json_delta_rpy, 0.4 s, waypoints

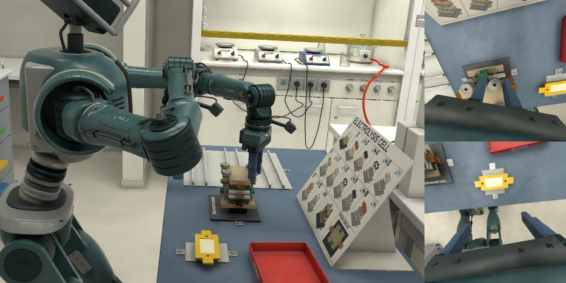R 256 -202 216, -1 0 -100, 0 -100 0, 110. L 493 -6 125, 0 0 -100, -52 -85 0, 33. Base. Camera 128 -1343 619, 17 94 -29, 99 -16 5

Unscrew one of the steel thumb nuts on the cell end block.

{"right": {"position": {"x": 0.0, "y": -0.1, "z": 0.0}}, "left": {"position": {"x": 0.0, "y": 0.1, "z": -0.1}, "rotation": {"roll": 0.0, "pitch": 0.0, "yaw": -24.0}}, "base": {"forward": -0.1, "left": -0.1, "turn_left": 0.0}}
